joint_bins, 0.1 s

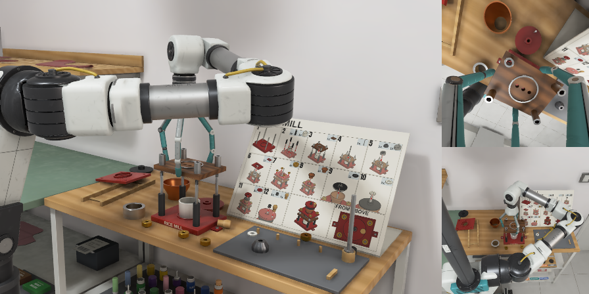R joints 99 60 -81 115 -82 101 -29, 425 -216 152, 0 0 -100, -8 -100 0, 117, tips 0 -58 200, 60 34 199, -59 34 200. Torso joints 321. Base. Camera -531 -906 471, 83 50 -22, 52 -85 2

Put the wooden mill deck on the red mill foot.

127 127 127 128 127 128 129 149 128 128 128 128 128 128 128 128 128 128 128 128 128
